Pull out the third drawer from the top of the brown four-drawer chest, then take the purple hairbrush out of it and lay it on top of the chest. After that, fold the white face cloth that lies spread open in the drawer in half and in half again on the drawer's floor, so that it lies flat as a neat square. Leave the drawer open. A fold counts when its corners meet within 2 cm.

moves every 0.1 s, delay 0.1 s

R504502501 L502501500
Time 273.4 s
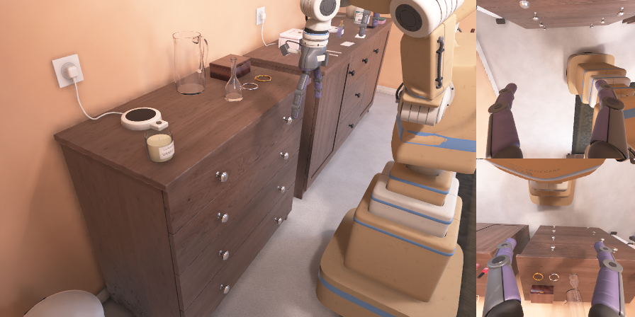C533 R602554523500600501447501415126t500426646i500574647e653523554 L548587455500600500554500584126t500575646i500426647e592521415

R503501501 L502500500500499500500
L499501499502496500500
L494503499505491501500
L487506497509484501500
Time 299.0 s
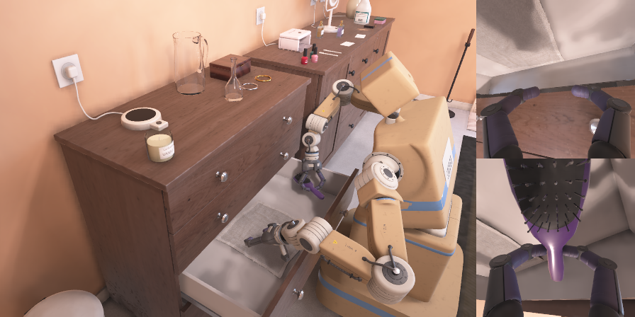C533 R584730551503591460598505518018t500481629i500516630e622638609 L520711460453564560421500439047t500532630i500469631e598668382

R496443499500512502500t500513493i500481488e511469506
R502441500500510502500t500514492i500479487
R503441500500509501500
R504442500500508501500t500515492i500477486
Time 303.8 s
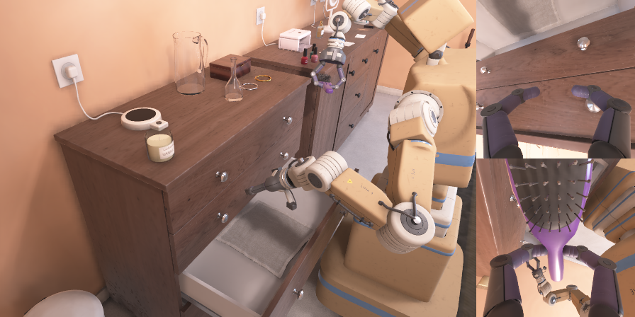C533 R584613551483591462598511483017t500482629i500516630e646556603 L520656460452564560421499438047t500532630i500469631e596625382

R503487499e492488494 L503485500500500499500e489477504
R503493500 L503491500
hold
hold
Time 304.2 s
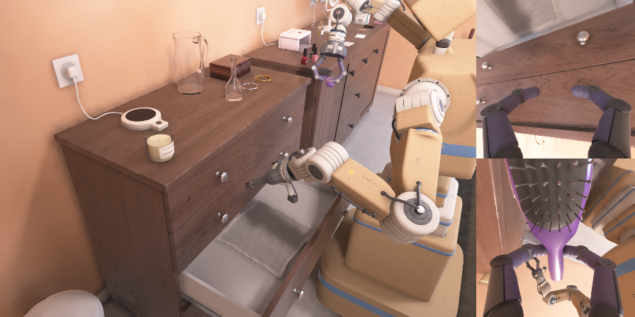C533 R584610551484591462598510483017t500482629i500516630e645552603 L520652460453564560421500438047t500532630i500469631e596620383

hold
hold
hold
hold
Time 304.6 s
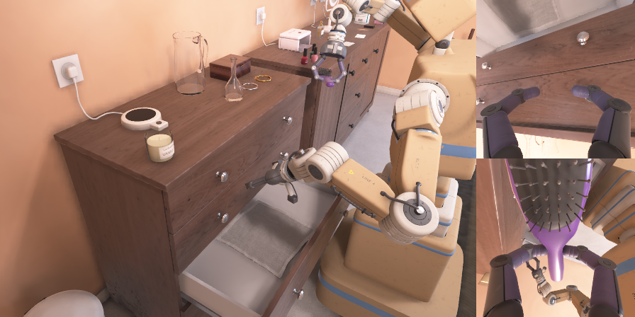C533 R584609551484591462598510483017t500482629i500516630e645552603 L520652460452564560421500438047t500532630i500469631e596620383

Re496499495
Re500493494
Re502488492
R501500500e501490491
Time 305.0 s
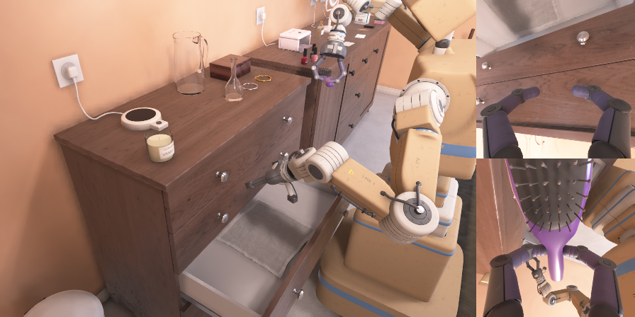C533 R584609551484591462598510483017t500482629i500516630e648548602 L520652460452564560421500438047t500532630i500469631e596620383

R497500503499502500500e496496492
R491501507499504500500
R483501512500507500500
R475502517501510501500
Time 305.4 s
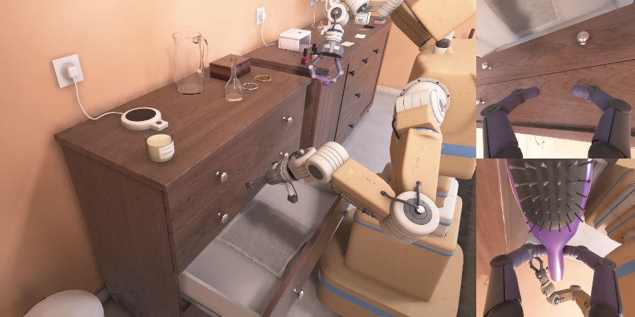C533 R579609554482591462597510478017t500482629i500516630e647546600 L520652460452564560421500438047t500532630i500469631e596620383

R466502523501513501500
R460503527500515501500
R457503529500516500500
R458504529500517501500e464522456
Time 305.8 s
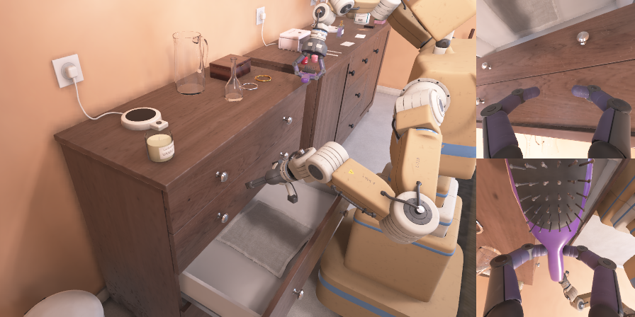C533 R562610564476591467591509459017t500482629i500516630e640549592 L520652460452564560422500438047t500532630i500469631e596620383

R459503528501517502500e463530453
R467505524501514502500e468536462
R479513515502509502500e476534479
R493523507501505501500e485529496
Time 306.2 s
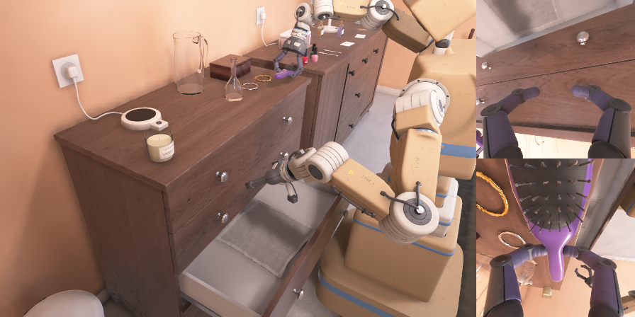C533 R545612574470591473582511444017t500482629i500516630e631556579 L520652460452564560422500438047t500532630i500469631e596620383

R502527503e490525504
R506524501
R507520499500501501500
R508514498
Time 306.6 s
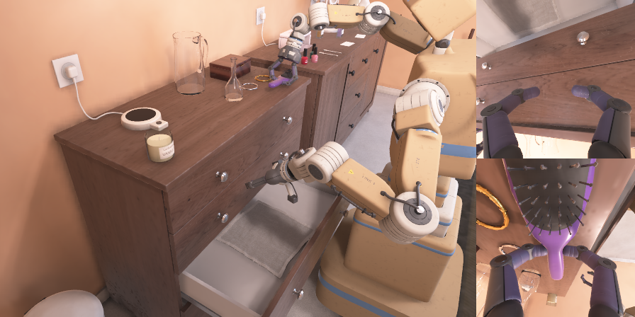C533 R543621575469591474581511442017t500482629i500516630e630559582 L520652460452564560421500438047t500532630i500469631e596620383

hold
R508504500t500513493i500478485 L503499500
Rt500510496i500482490
Rt500506498i500488494
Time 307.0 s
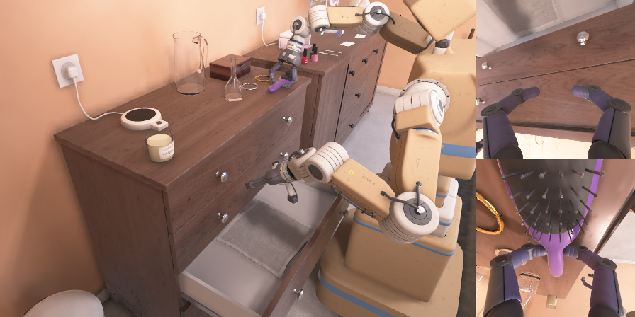C533 R543623575468591474581512442017t500482629i500516630e630559582 L520652460452564560421500438047t500532630i500469631e596620383

hold
hold
hold
R508502500
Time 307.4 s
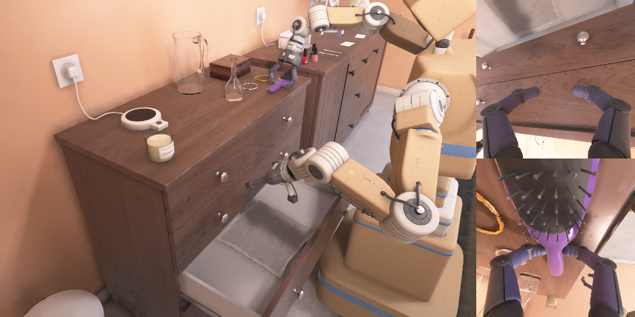C533 R543623575468591474581512442018t500481630i500516630e630559582 L520652460452564560421500438047t500532630i500469631e596620383

hold
hold
hold
Lt500500501i500499501
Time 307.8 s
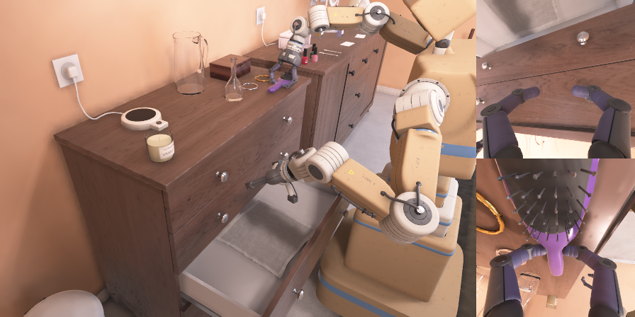C533 R543623575468591474581512442018t500481630i500516630e630559582 L520652460452564560421500438047t500532630i500469631e596620383

Lt500507508i500492508
Lt500520515i500477515
Lt500534515i500466515
Lt500530509i500470509
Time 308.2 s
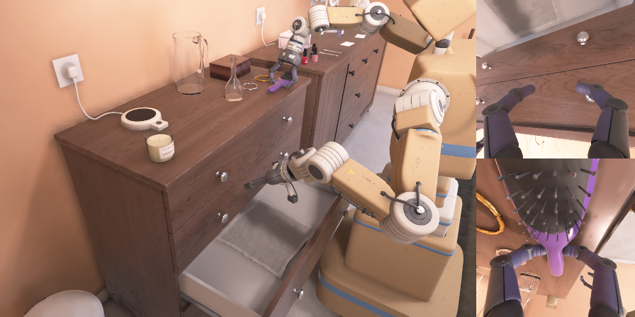C533 R543623575468591474581512442018t500481630i500516630e630559582 L520652460452564560421500438087t500551645i500447645e596620383

Lt500520502
Lt500511498i500490499
hold
Lt500503499
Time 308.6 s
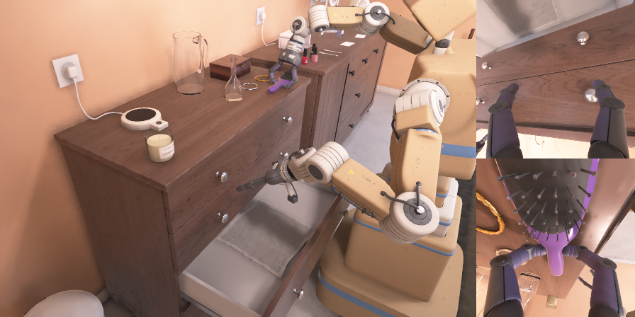C533 R543623575468591474581512442018t500481630i500516630e630559582 L520652460452564560421500438126t500573646i500427647e596620383

hold
Rt500505498i500493497 Lt500491501i500510500
Rt500501500i500498500 Lt500487500i500512500
Rt500498500i500501500 Lt500488500i500512500
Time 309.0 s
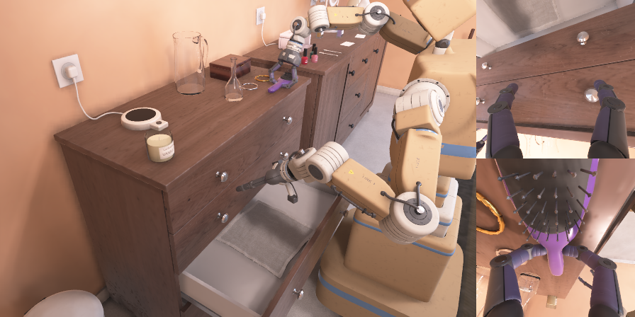C533 R543623575468591474581512442019t500481631i500516631e630559582 L520652460452564560421500438115t500567647i500434647e596620383

Rt500496500i500503500 Lt500492499i500511499
Rt500492499i500508499 Lt500494500i500511500
Rt500488499i500514499 Lt500495500i500512500
Rt500493500i500511500 Lt500495500i500512500
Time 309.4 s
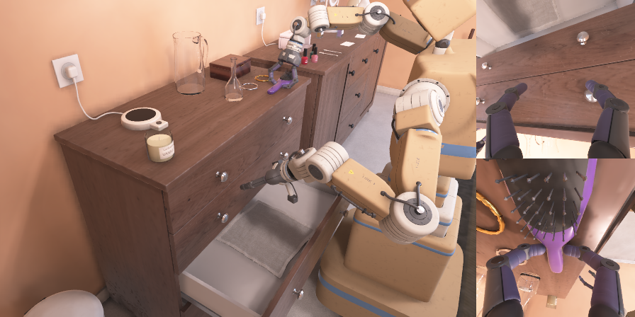C533 R543623575468591474581512442034t500473630i500523631e630559582 L520652460452564560421500438093t500557646i500448647e596620383

Ri500506500 Lt500494500i500512500
Rt500501500 Lt500492500i500512500
Lt500492500i500512500
Lt500492500i500512500
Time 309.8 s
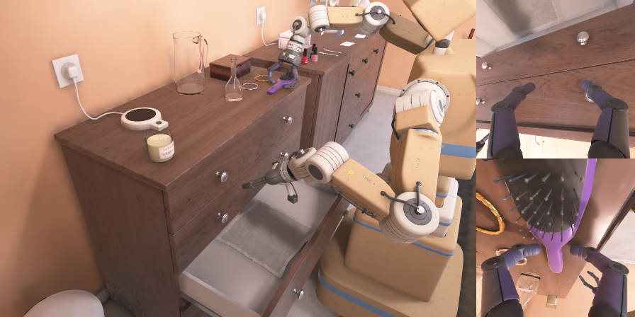C533 R543623575468591474581512442043t500470630i500529631e630559582 L520652460452564560421500438070t500548646i500461647e596620383

Lt500492500i500512500
Lt500492500i500505500
Lt500489500i500505500
Lt500488500
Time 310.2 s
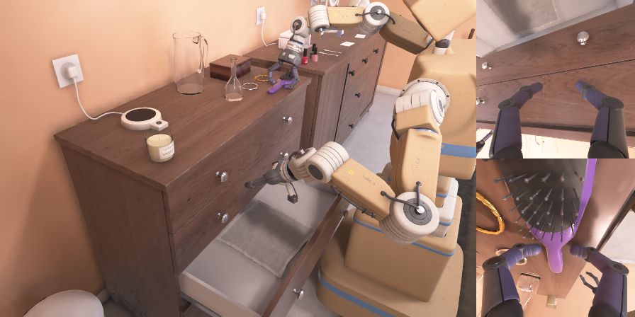C533 R543623575468591474581512442043t500470630i500529631e630559582 L520652460452564560421500438051t500538646i500471647e596620383

Lt500498500
Lt500492498i500514496
Lt500498499i500502499
Lt500490498i500511497
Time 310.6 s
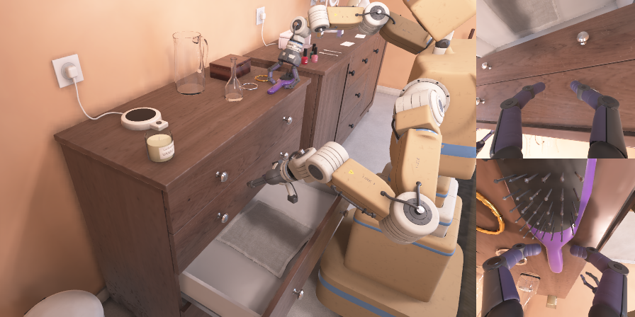C533 R543623575468591474581512442043t500470630i500529631e630559582 L520652460452564560421500438033t500529645i500480645e596620383

Lt500498501i500493502
hold
Lt500502501
R508500499
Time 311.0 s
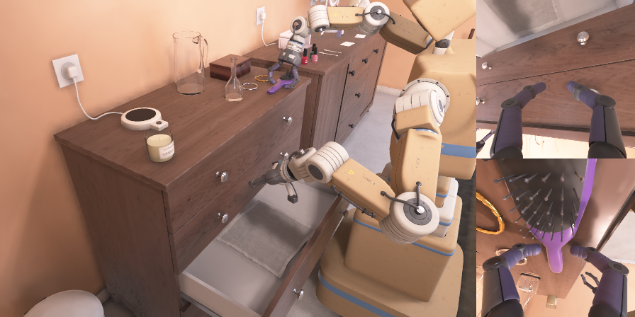C533 R543623575468591474581512442043t500470630i500529631e630559582 L520652460452564560421500438036t500527646i500474647e596620383

R509496499
R512489499
R515480499
R520475497499501500500
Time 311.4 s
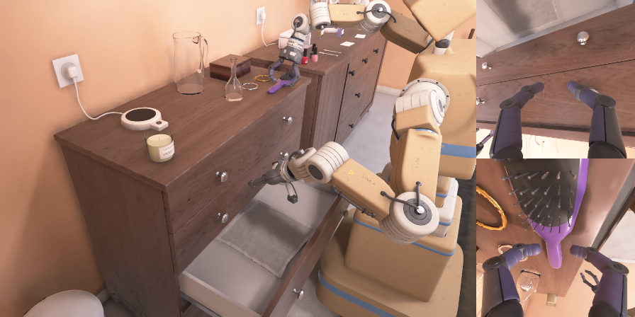C533 R545617575468591474581512442043t500470630i500529631e632555583 L520652460452564560421500438038t500527646i500473647e596620383

R528476489498503500500
R536483481498506501500
R543493472498508501500
R545502467498508501500
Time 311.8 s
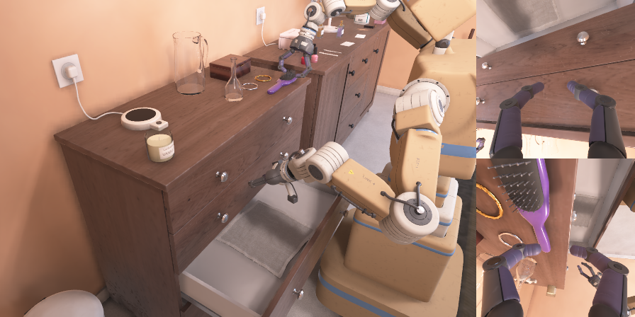C533 R557609568464590475576513436043t500470630i500529631e643545593 L520652460452564560421500438038t500527646i500473647e596620383

R544509465498508501500e510507523
R540515466498509501500
R531522471497512501500
R520528477496515502500
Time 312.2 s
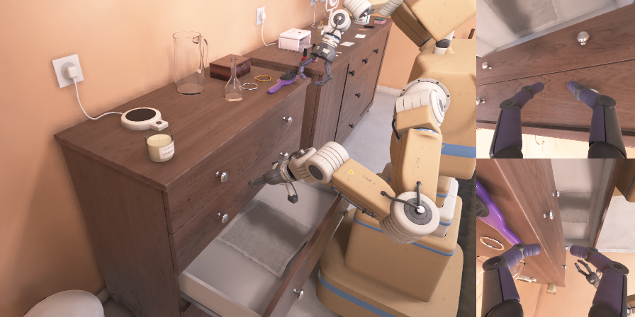C533 R572614555458588478566513426043t500470630i500529631e649546602 L520652460452564560421500438038t500527646i500473647e596620383

R511533483496517502500
R506538486496518502500
R502541488496518503500
R500544488496518503500
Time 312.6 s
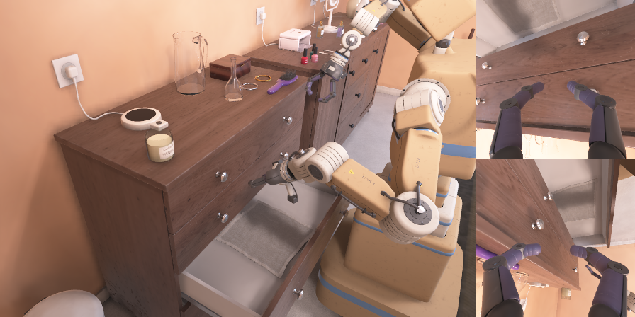C533 R574629550451586485545510411043t500470630i500529631e642553601 L520652460452564560421500438038t500527646i500473647e596620383

R499544488496519503500e474531487
R500544488496519504500e474532483
R500544488496519504500e475535481
R500543489496518504500e477536480
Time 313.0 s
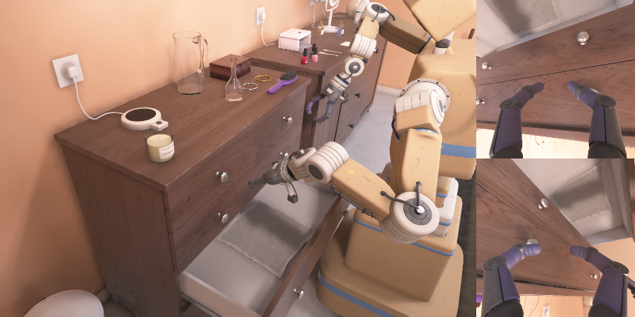C533 R573647545444582494520506402043t500470630i500529631e632564593 L520652460452564560421500438038t500527646i500473647e596620383

R499544489496518503500
R500540489496517503500
R501535490497515503500
R501527493498512502500
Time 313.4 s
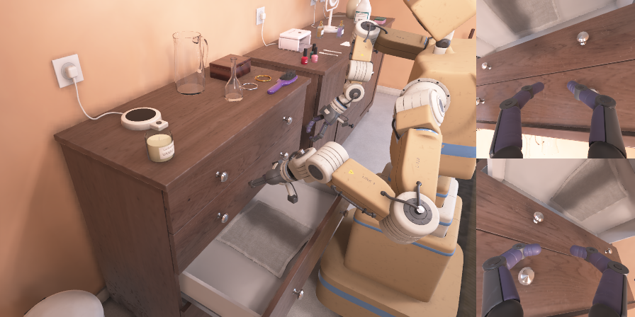C533 R571663541440580503496501400043t500470630i500529631e625577582 L520652460452564560421500438038t500527646i500473647e596619383

R501518495498508501500
R502510497499505501500
hold
R503501499
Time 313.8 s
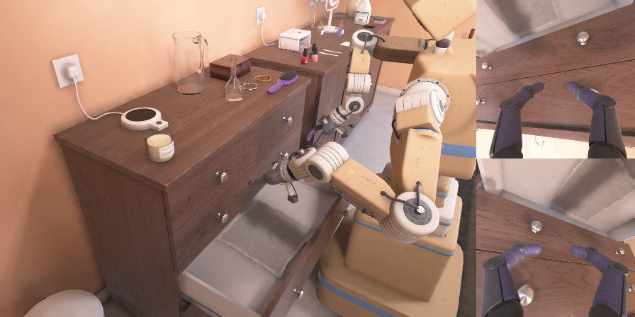C533 R571668540440579507488499401043t500470630i500529631e623582578 L520652460452564560421500438038t500527646i500473647e596619383

hold
hold
Rt500499501i500501501
Rt500492508i500508508
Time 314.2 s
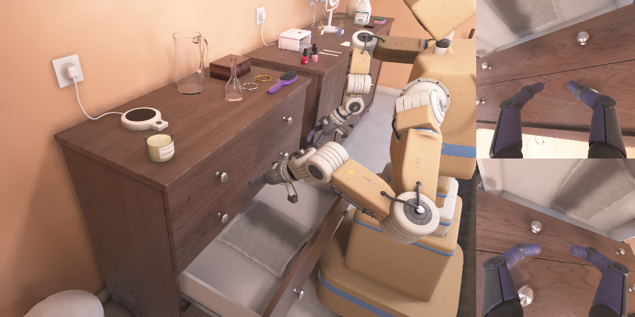C533 R571669540439579507488500401043t500470630i500529631e623583578 L520652460452564560421500438038t500527646i500473647e596619383

Rt500477516i500524516
Rt500468515i500536515
Rt500469508i500532508
Rt500479501i500518502
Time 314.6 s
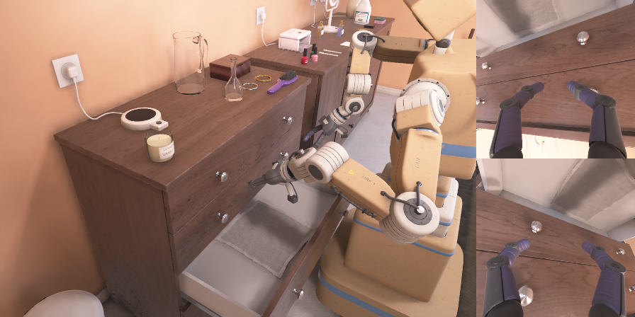C533 R571668540439579507488500401108t500439647i500563647e623583578 L520652460452564560421500438038t500527646i500473647e596620383

Rt500487499i500511499
hold
hold
hold
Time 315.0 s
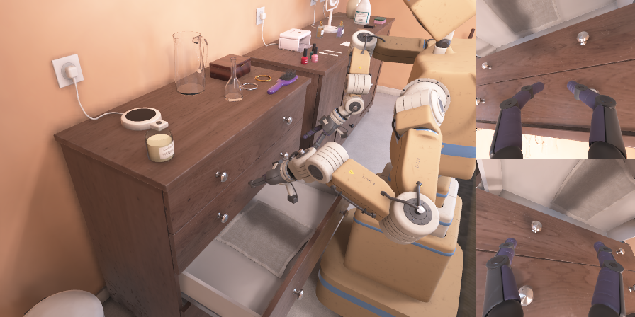C533 R571668540439579507488500401126t500426646i500574646e623583578 L520652460452564560421500438038t500527646i500473647e596620383

R503501499 L503500500
R503504499e501512507 L503503500e488501504
R503509500e501523510 L503508500e487507504
R503515500e500532512 L502514500e487512504
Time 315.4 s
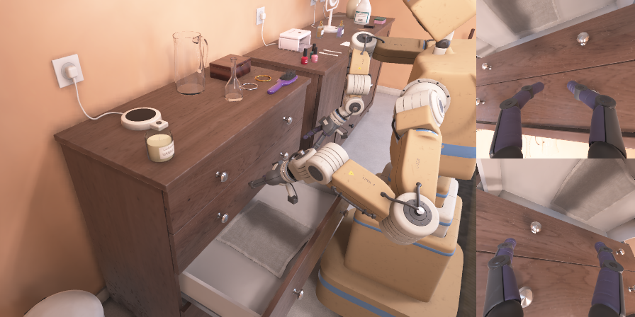C533 R571670540440579507488500401126t500425646i500574646e623586579 L520653460452564560421500438038t500527646i500473647e596622383

R503520499e500537512 L502519500e487516504
R503523499e499540511 L502522500e488519504
R503528500e499543511 L503526500500501500500e489522505
R503530499500501500500e500544510 L503529500e490524505
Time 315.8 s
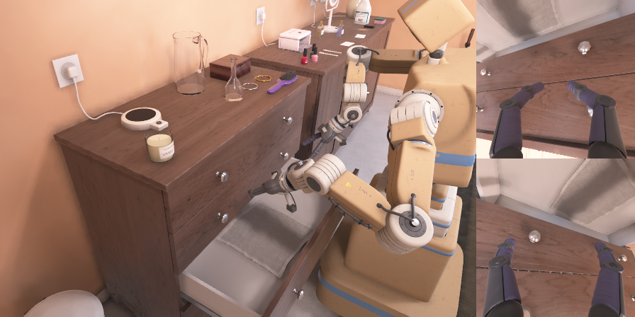C533 R571680540440580507488499401126t500425646i500574646e622601581 L520663460453565560421500438038t500527646i500473647e596631384

R503527499e500540509 L502526500500500500500e490522505
R503520499500500500500e499531508 L502520500e489518504
R503520500e499529508 L502519500e488517503
R503522499e499532508 L503522500e489519503
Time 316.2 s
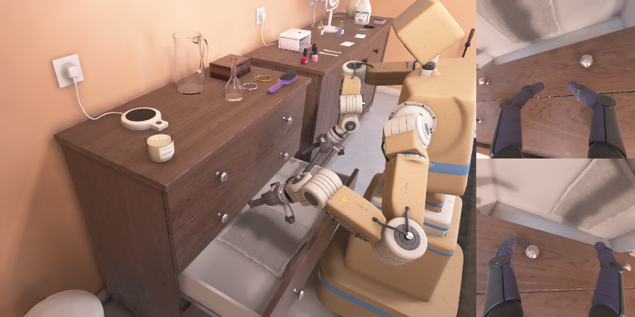C533 R571690540440580507488499401126t500425646i500574646e621614583 L520673460453565560421500438038t500527646i500473647e597641385

R503522499e499533507 L502521500e489520503
R503521499e499532507 L502521500e489520504
R503521499e498530507 L502520500e489519503
R504522499e498531507 L503521500e489520503
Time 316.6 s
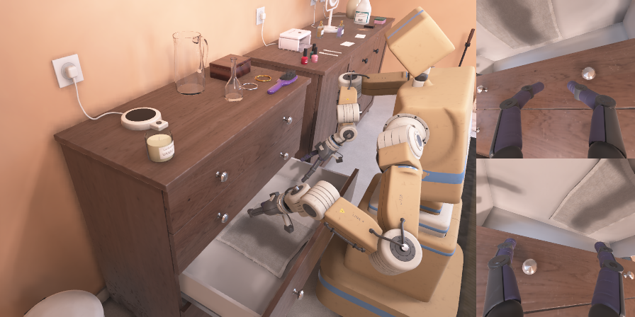C533 R571699540440580506488499401126t500425646i500574646e620626583 L520682460453565560421500438038t500527646i500473647e597650385

R503522499e498530507 L502522499e489521503
R503521499e497527506 L502521499e489520503
R503520499e496522506 L502521500e489519503
R503521499500500499500e496521506 L502521500e489520503
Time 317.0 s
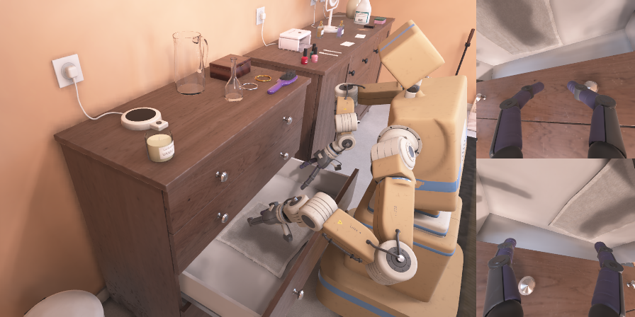C533 R571708540440580506488499401126t500425646i500574646e618636583 L520691460453565560421500438038t500527646i500473647e597659386

R503523500e496521506 L502522500500500500500e489521504
R502522500e495520505 L502521500e490521504
R503522499e496521505 L502520500e490520503
R504524498499500499500e496525506 L501519500e490519503
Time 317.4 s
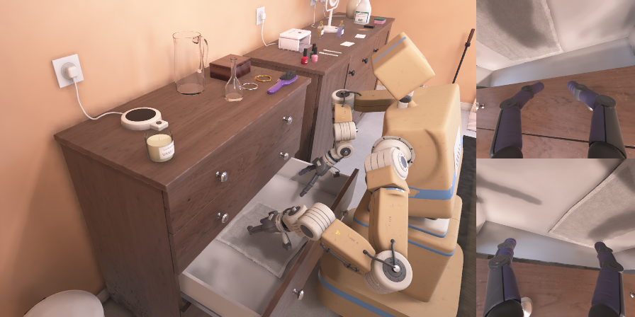C533 R571718540441580506488499401126t500425646i500574646e615644582 L520701460453565560421500438038t500527646i500473647e597669386

R505529498498501498500e497531508 L501520500e491520503
R506532498498501497500e498535509 L501521500e491521503
R506529497498500497500e498534509 L502518500e491520503
R506522497e497529508 L502513500e490517502
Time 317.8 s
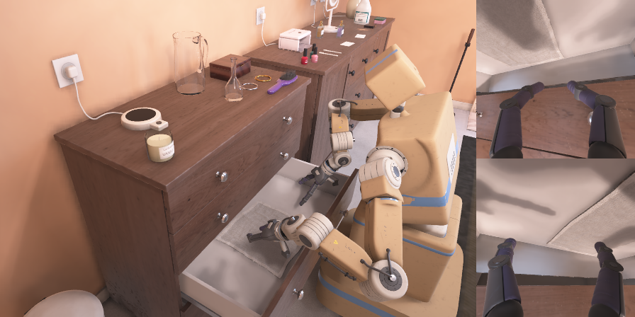C533 R573730539444582504488497401126t500425646i500574646e613655583 L520709460453565560421500438038t500527646i500473647e597678387

R505516498499500499500e498521507 L502509500501500501500e490512501
Re500512507 L501503500e491505501
L501499500
R503501502
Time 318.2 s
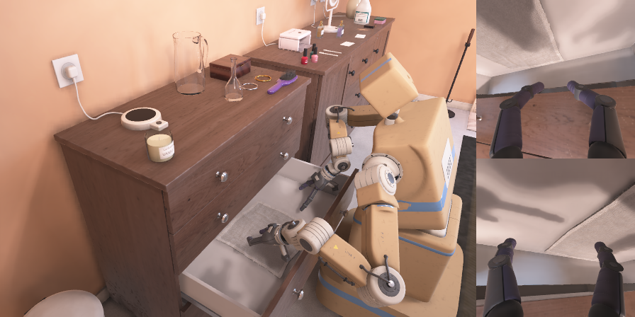C533 R573733538444583503488495401126t500425646i500574646e612659583 L520711460452564560421499438038t500527646i500473647e597682387

hold
hold
R501500501t500503500i500496500 L501502501500501500500
R499501502501499501500t500512500i500487500e502501508 L499505502500502500500
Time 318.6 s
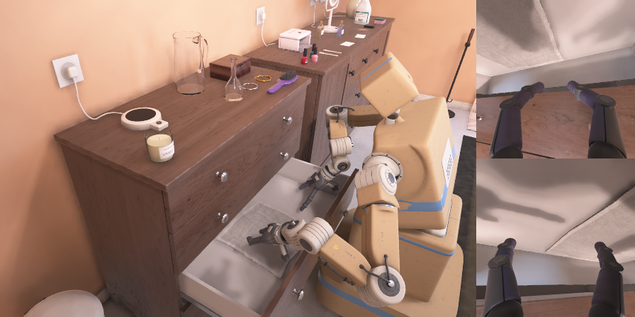C533 R573734538444583504488496401126t500426646i500573647e612660584 L520711460453564560421499439038t500527646i500473647e597682387

R495501502501498501500e502498510 L497510504500504500500
R491502501500497502500t500510500i500489500e503498512 L494515506500506500500
R486502503500496503500t500507500i500489500e505502516 L491521508500509500500
R482503505500495505500t500506500i500488500 L489526510500510500500
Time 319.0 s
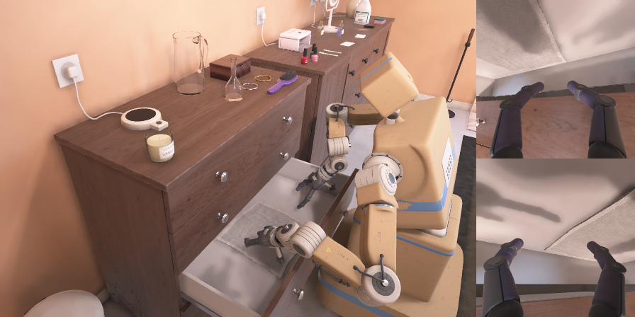C533 R569734540442582503491497400105t500439647i500560647e612658585 L518716462457564563417500444038t500527646i500473647e595682388

R478504507501494506500t500505499i500488500 L487529513500512500500
R475504508501494506500t500506499i500488500 L484530516500513500500
R472505509501493506500t500507500i500488500 L480528518499512500500
R472504508501493507500t500508500i500488500 L478524518499510500500
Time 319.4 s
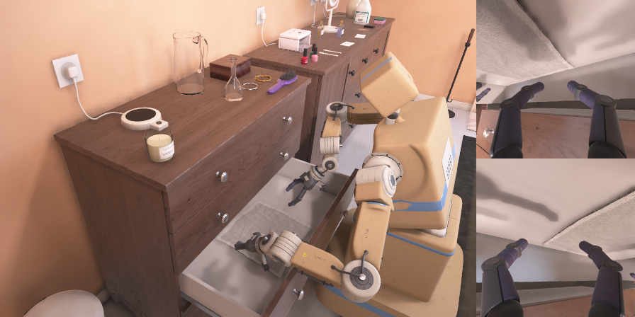C533 R557736543436577499500499400080t500447646i500544647e614659593 L510729469470565570408500461038t500528646i500473647e580680392

R475503507501493507500t500508500i500488500 L477518517499507500500
R479503507501494506500t500508500i500488500 L478514517500505500500
R484502505500495504500t500508500i500490500 L482510515500504500500
R488502504500496503500t500508500i500495500 L487508513500504500500
